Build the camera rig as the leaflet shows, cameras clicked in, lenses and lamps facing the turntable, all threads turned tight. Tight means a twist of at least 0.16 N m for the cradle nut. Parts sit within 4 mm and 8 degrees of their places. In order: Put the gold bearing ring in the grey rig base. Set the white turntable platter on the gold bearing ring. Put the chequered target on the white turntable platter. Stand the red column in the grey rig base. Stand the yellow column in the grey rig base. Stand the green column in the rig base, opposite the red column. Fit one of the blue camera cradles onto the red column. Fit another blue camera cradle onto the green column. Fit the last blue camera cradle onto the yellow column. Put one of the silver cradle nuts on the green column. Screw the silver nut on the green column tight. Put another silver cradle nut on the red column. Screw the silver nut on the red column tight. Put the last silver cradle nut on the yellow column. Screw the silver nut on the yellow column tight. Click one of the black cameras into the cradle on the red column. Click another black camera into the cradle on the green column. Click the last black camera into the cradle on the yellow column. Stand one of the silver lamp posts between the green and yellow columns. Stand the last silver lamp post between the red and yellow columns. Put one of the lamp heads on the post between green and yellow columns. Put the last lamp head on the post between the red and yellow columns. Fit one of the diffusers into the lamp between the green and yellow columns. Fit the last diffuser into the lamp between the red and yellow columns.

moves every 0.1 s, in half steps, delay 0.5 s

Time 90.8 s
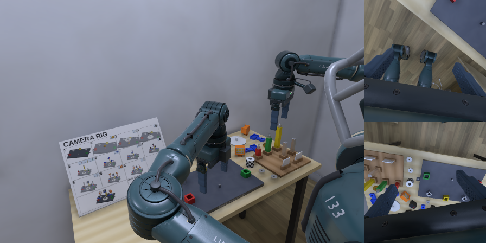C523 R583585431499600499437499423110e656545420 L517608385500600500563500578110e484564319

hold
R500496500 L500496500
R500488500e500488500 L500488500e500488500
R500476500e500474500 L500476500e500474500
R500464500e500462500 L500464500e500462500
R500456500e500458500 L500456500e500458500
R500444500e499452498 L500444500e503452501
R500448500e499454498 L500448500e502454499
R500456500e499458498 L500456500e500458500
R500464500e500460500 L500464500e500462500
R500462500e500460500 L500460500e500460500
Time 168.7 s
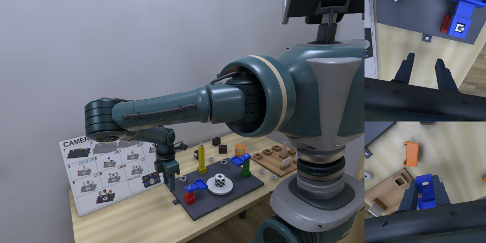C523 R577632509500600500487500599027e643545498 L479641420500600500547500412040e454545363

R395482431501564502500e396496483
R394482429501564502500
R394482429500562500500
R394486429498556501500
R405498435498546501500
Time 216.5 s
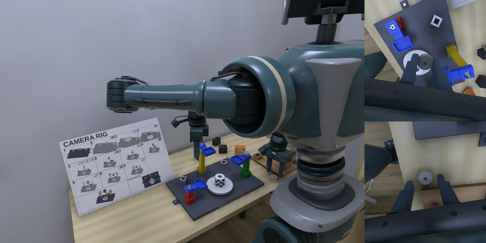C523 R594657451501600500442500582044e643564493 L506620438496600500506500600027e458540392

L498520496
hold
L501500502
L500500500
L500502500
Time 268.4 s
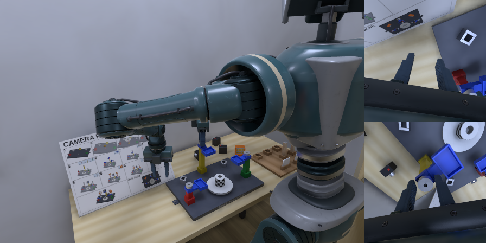C523 R516621465498600502501502400035e586545483 L469641438500600501600500491041e455549374

R500500500497622503500
R500500500497624503500
R500500500497622503500
R500500500497624503500e500498500
R500500500497624503500
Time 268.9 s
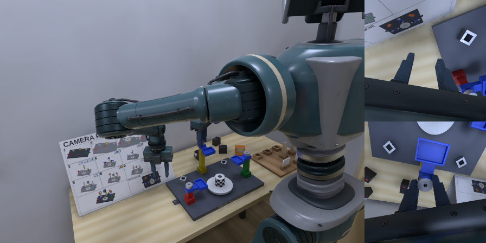C523 R516621465498600502431500428026e586545483 L469641438500600501600500491041e455549374

R500500500499622503500
R500500500499622503500
R500500500499622503500
R502500499498622505500
R502500499498622505500
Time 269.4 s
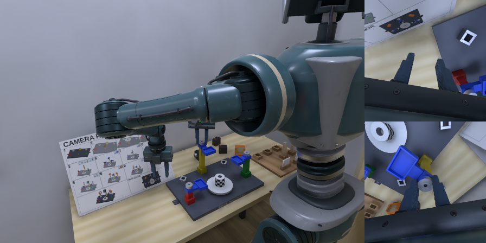C523 R516621466498600502405498530026e586546483 L469641438500600501600500491041e455549374

R500500500497624503500
R500500500497624503500e497500499
R499500498499624503500
R499500498499622503500
R500500500499624503500
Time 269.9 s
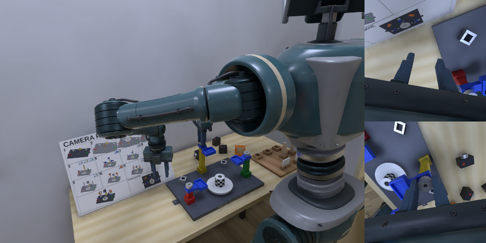C523 R516621465498600502484498599025e587547483 L469641438500600501600500491041e455549374

R500500500497624503500
R500500500497622503500
R500500500497622503500
R499500498497624503500e500500500
R499500498497624503500
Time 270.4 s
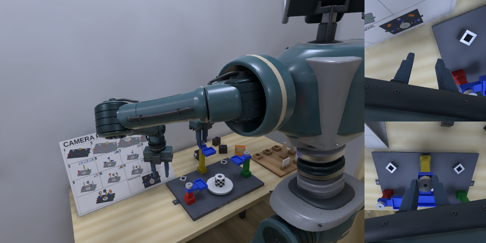C523 R515621466498600502582500558025e587548483 L469641438500600501600500491041e455549374

R499500498499616503500
R500500500499574503500
hold
hold
R500500500500500500500
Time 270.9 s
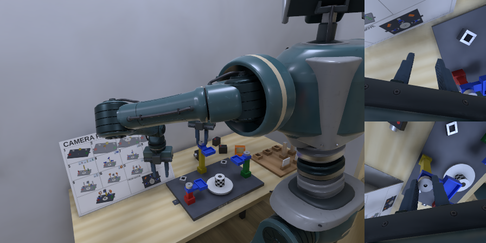C523 R516621466498600502588502453025e587549483 L469641438500600501600500491041e455549374

R500500500500492500510
R500500500501452497500
R500500500501406497500
R500500500503384497500
R502500499503378497500
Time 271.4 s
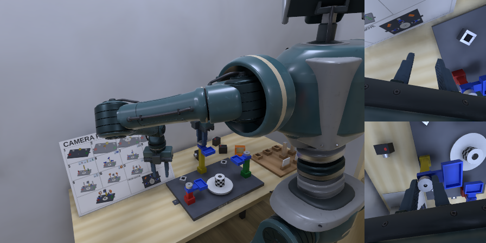C523 R516621465498600502550503414025e587550483 L469641438500600501600500491041e455549374

R500500500503376497500
R500500500503376497500
R500500500502378495500
R500500500502376495500
R500500500503378497500
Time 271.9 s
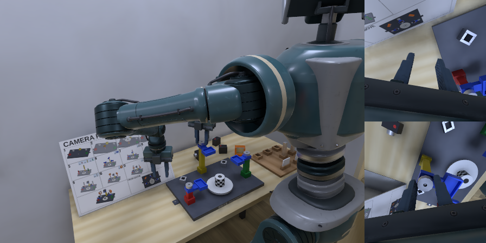C523 R516621466498600502593502463035e587549483 L469641438500600501600500491041e455549374

R500500500501378497500
R500500500503378497500
R501500502503378497500
R500500500503378497500
R500500500502378495500
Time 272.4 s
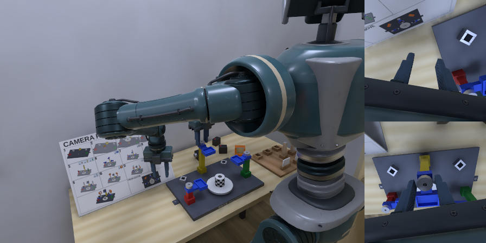C523 R516621465499600502574500567035e586547483 L469641438500600501600500491041e455549374

R500500500502378495500
R500500500503378497500
R500500500501378497500
R500500500500376496500
R500500500502376495500
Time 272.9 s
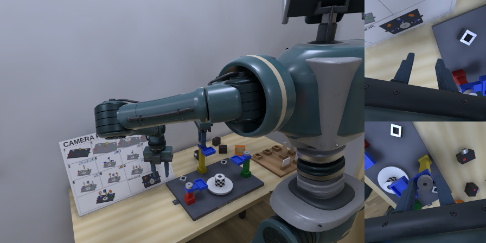C523 R516621465498600502463497593035e586546483 L469641438500600501600500491041e455549374

R500500500503378497500
R500500500503378497500
R501500502503378497500
R500500500503378497500
R500500500502378495500
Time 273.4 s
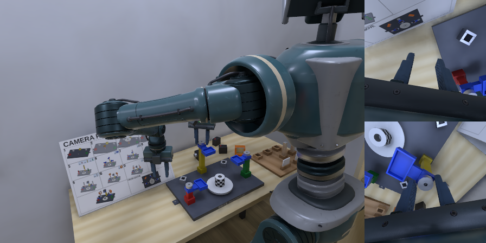C523 R516621465499600502402498519035e586546483 L469641438500600501600500491041e455549374

R500500500502378495500
R500500500503384497500
R500500500501426497500
hold
R500500500500496500500
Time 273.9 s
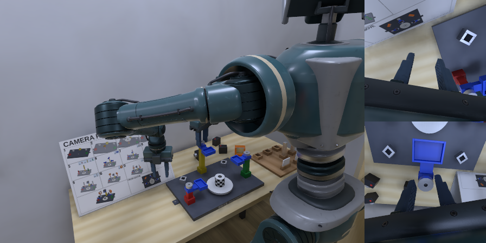C523 R516621465498600502447501415035e586545483 L469641438500600501600500491041e455549374

hold
hold
R500500500499550503487
R500500500497598503500
R500500500497620503500
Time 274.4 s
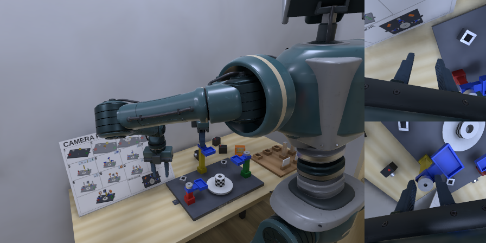C523 R516621465499600502500502400035e586545483 L469641438500600501600500491041e455549374

R500500500497622503500
R500500500497622503500
R500500500497622503492
R500500500497622503500
R500500500497622503500
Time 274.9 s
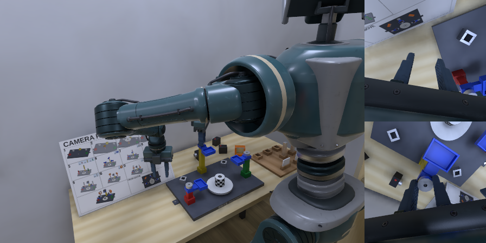C523 R516621465498600502457501410027e586545483 L469641438500600501600500491041e455549374

R500500500499624503500e497496499
R500500500499622503500
R500500500499620503500
R500500500497622503500
R500500500497624503500
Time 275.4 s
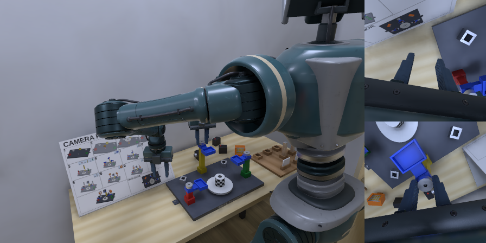C523 R516621465498600502400498498027e586546483 L469641438500600501600500491041e455549374

R502500499497622503500
R502500499499622503500
R500500500499614503500
R500500500499574503500
R500500500500530500500
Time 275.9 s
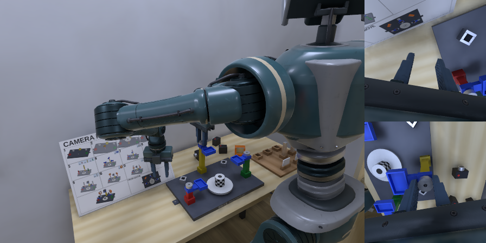C523 R515621466498600502464498593027e586546483 L469641438500600501600500491041e455550373

hold
hold
R502500499501536502500
R502500499499574503500
R500500500499592503500
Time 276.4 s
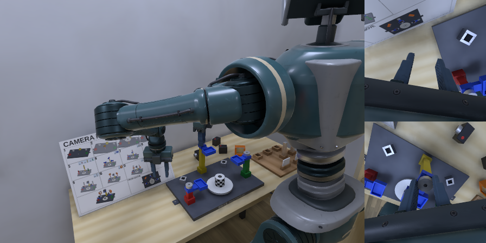C523 R516621466498600502538499593027e587547483 L469641438500600501600500491041e455550373

R500500500499592503500
R500500500499594503500
R500500500499588503500
R499500498498558501500
hold
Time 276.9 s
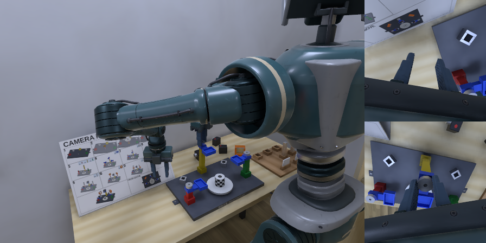C523 R516621466498600502567500574027e587547483 L469641438500600501600500491041e455550373

R500500500500504500504
hold
hold
hold
hold
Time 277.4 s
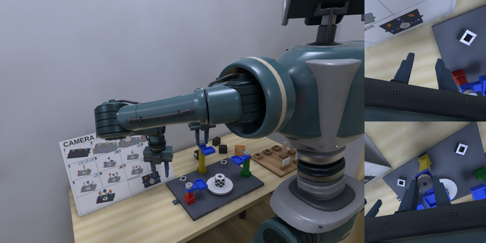C523 R515621465499600502599501517027e587548483 L469641438500600501600500491041e455550373

R500500500498540501500
R500500500499572503500
R500500500499556503500
R500500500500522500500
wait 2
R500500500501530502500
R500500500499556503500e500496500
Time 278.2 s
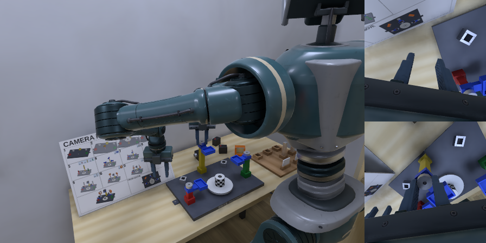C523 R515621465498600502600502491026e587549483 L469641438500600501600500491041e455550373

R500500500499546503500
R500500500500518500500
hold
hold
R500500500498538501500
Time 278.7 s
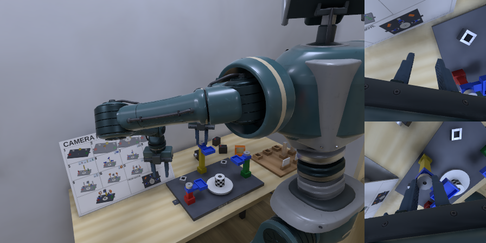C523 R515621465498600502597502475025e587549483 L469641438500600501600500491041e455550373

R500500500499570503500
R500500500499556503500
R502500499500524500500
hold
hold
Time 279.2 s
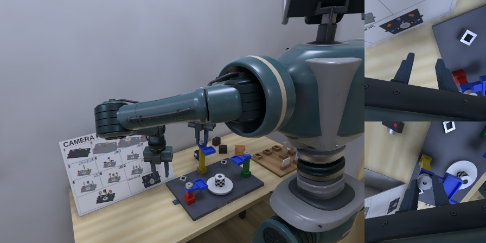C523 R515621465498600502589502455025e587549483 L469641438500600501600500491041e455549374

R502500499500502500514
hold
R500500500
hold
hold
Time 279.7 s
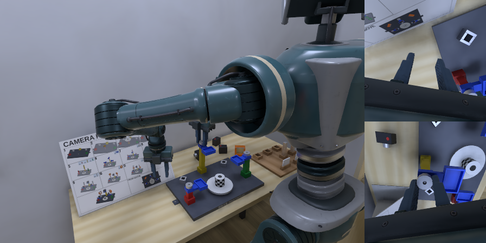C523 R515621465498600502569503428026e587549483 L469641438500600501600500491041e455549374

R500496500
R500488500
R500480500
R500474500
R500466500497500499500
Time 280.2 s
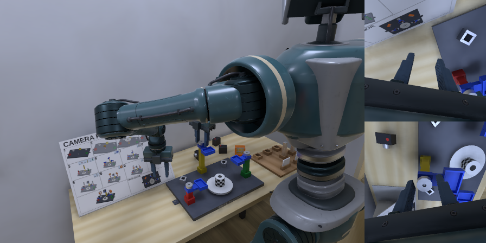C523 R516621465498600502569503427040e587549483 L469641438500600501600500491041e455549374

R500458500495500498500
R502462499495500498500
R502474499497500497500
R500486500
hold
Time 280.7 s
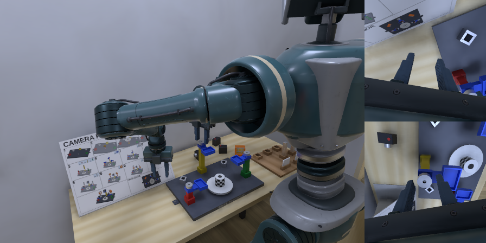C523 R516618465498600502569503427040e587547484 L469641438500600501600500491041e455549374

hold
hold
B500502500
B499509499
B499518499
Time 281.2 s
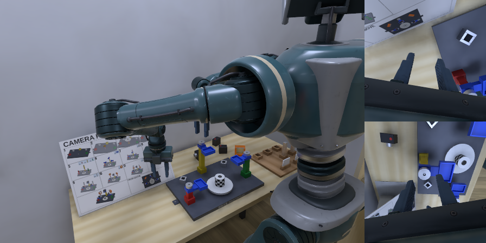C523 R516610465500600499569499427040e587544484 L469641438500600501600500491041e455549374

B499524499
B499525499
R500500500 B499521498
B499513499
hold
hold
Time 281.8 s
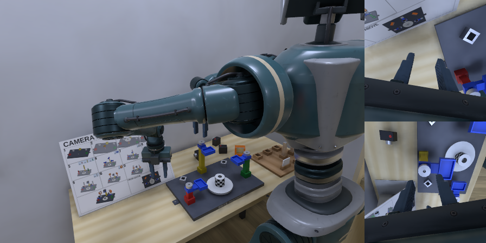C523 R513610464500600499569499427040e585544482 L467641436500600501600500491041e452549372

hold
hold
hold
hold
hold
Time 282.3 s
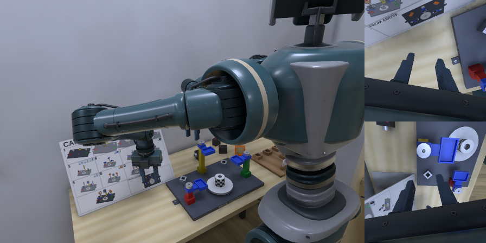C523 R505610459500600499568499427040e577544478 L459641432500600501600500490041e444549368

R511496510 L501484502500500500519
R525492522 L502466505
R550484544 L513438520502500499500
R573480562 L527420541504500500500
R589474577 L545426572509500500500
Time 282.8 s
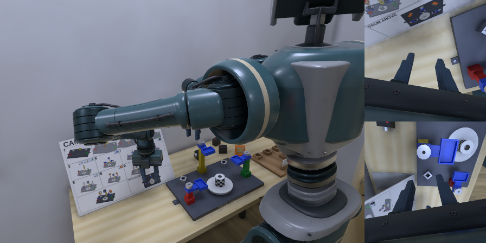C523 R506610459500600499568499427040e578544478 L459641432500600501600500490041e445549368

R598470583 L562444600513500499500e512486576
R602470588 L571466615514500498500
R603470590 L572482619516498497500
R602470586 L578494616516498497500
R602468586 L584498616519500498500e544512594
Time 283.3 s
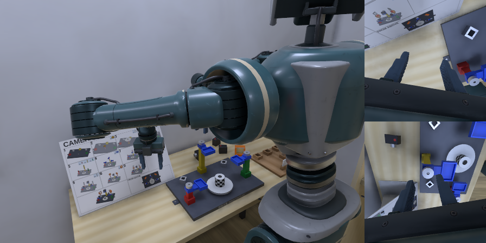C523 R520605472500600499568500427040e593541487 L465626440500600505600501490060e445545371

R603470590 L594500609522500499500e551514591
R602476588 L600498602522500499500e554512581
R595486581 L605500594521500497500e562518580
R584496570 L611500587521498497500e566518574
R556508547 L617498577521498497500e569516568
